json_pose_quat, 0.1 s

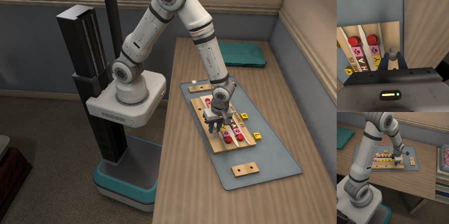R 482 -45 76, 0 0 -100, -83 -56 0, 24. Base. Camera 512 -708 826, -25 66 -71, 93 36 1
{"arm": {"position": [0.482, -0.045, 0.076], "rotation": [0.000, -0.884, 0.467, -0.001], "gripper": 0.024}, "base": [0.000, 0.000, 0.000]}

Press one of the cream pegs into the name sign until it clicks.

{"arm": {"position": [0.482, -0.045, 0.070], "rotation": [0.001, -0.884, 0.467, 0.003], "gripper": 0.013}}
